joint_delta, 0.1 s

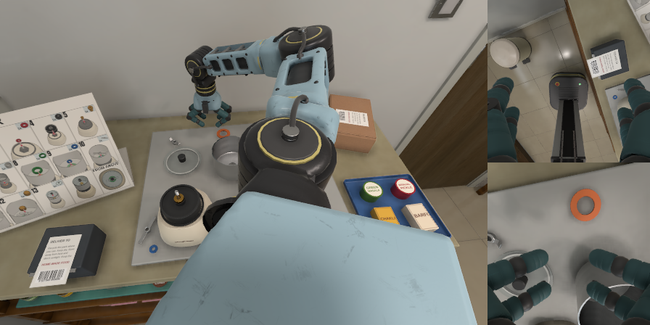R joints 91 96 -111 80 -88 69 -29, 335 -634 112, 0 -3 -100, -98 -22 0, 35, tips 19 -26 110, 19 26 110, -19 26 110, -19 -26 110. L joints 110 -13 -105 21 -65 102 -56, 578 0 380, 0 0 -100, 0 -100 0, 112, tips 19 66 131, 19 -66 131, -19 -66 131, -19 66 131. Torso joints 816. Base. Head -75 51. Camera 73 -77 651, 16 -61 -78, -97 -26 0

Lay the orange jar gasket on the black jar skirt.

R429406429287672414333500t500500500i500500500m500500500r500499500 L500501500501500500500500 B500500500 E500500
